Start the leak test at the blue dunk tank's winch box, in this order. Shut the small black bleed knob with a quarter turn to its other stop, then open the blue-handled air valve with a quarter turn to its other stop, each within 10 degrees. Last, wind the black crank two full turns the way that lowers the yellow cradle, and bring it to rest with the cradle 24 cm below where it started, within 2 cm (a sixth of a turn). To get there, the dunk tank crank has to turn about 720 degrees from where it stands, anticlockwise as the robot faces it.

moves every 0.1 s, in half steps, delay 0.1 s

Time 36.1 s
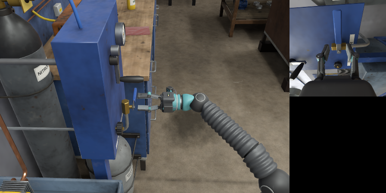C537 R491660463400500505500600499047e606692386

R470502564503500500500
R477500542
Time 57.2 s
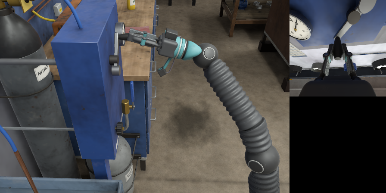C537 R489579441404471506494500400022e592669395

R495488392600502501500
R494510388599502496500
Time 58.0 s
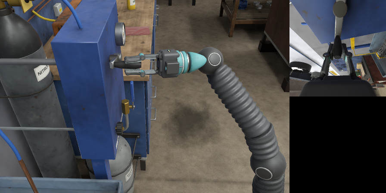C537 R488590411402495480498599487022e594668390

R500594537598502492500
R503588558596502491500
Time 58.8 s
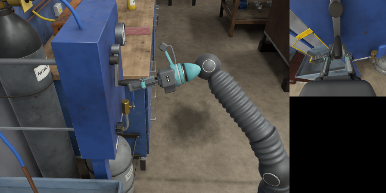C537 R488613424403524495504536593021e601667387

R504496566512502503500
hold
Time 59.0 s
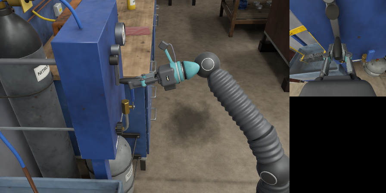C537 R489614429403524498505527596022e600667389

hold
R502498516498500501500
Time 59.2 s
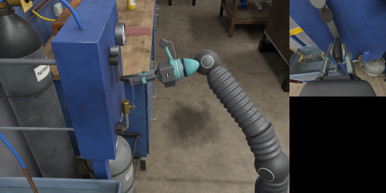C537 R489613432403524498505527596023e598667390

hold
hold
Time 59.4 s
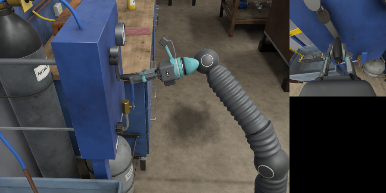C537 R489613433403523498505527596023e598667390

R502498503500500500532
R504500502500500500534
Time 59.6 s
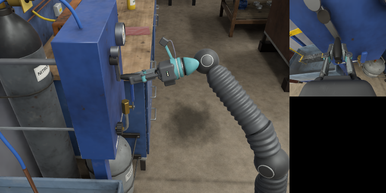C537 R489613433403523498505527596023e598667390

R514500502
R527500500500500500540
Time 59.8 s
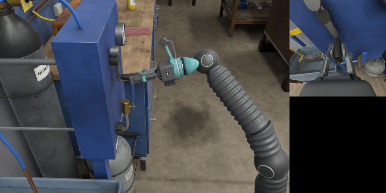C537 R489613433403523498505527596023e598667390

R558498497500500500540
R574498495500500500540
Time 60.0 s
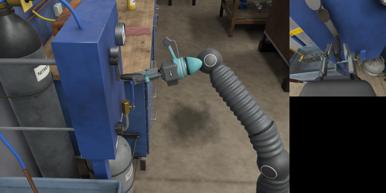C537 R493613434403523498505527596042e600667389

R584498495500500500540
R579500496500500500525
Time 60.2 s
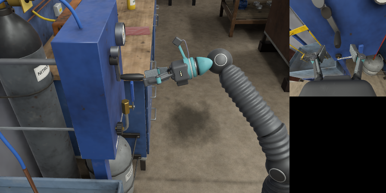C537 R501613433403523498505527596081e605666385

R560500498
R537500500
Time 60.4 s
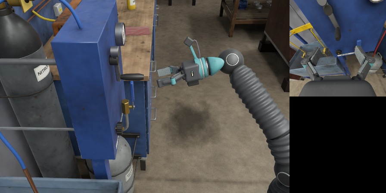C537 R509613432403523498504527596096e610666380

R517500500
R508500501
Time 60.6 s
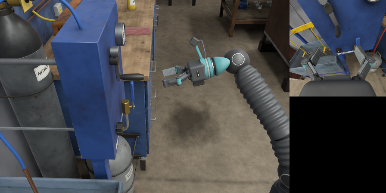C537 R512613432403523498505527596096e612666378

R501500502
hold
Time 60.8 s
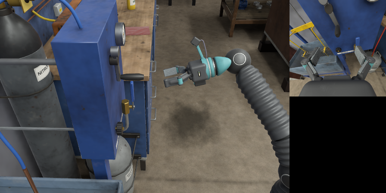C537 R513613432403523498505527596096e612666378

hold
hold
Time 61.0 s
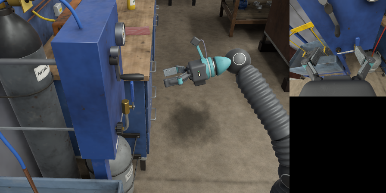C537 R513613432403523498505527596096e612666378

hold
hold
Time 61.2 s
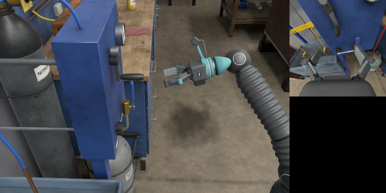C537 R513613432403523498505527596096e612666378

hold
hold
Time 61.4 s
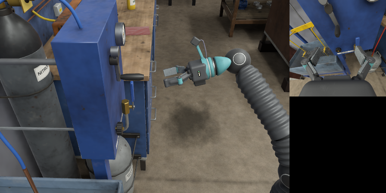C537 R513613432403523498505527596096e612666378

hold
hold
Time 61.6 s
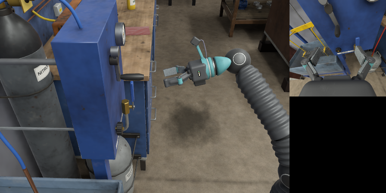C537 R513613432403523498505527596096e612666378

hold
hold
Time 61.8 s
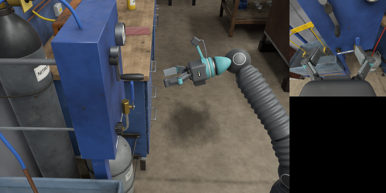C537 R513613432403523498505527596096e612666378

hold
hold
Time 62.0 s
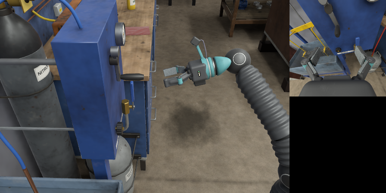C537 R513613432403523498505527596096e612666378

hold
hold
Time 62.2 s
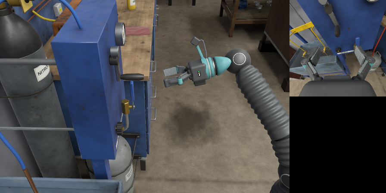C537 R513613432403523498505527596096e612666378

done
